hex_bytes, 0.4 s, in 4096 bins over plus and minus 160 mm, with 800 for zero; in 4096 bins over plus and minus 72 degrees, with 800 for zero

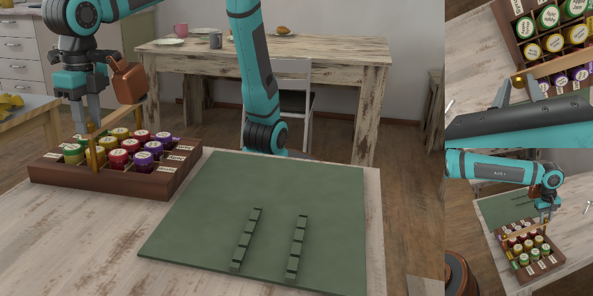R -283 311 798, 0 100 0, 39 0 92, 34. Camera 467, 0 42 91, 100 1 0

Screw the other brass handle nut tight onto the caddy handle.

8028097F7800800800D0E
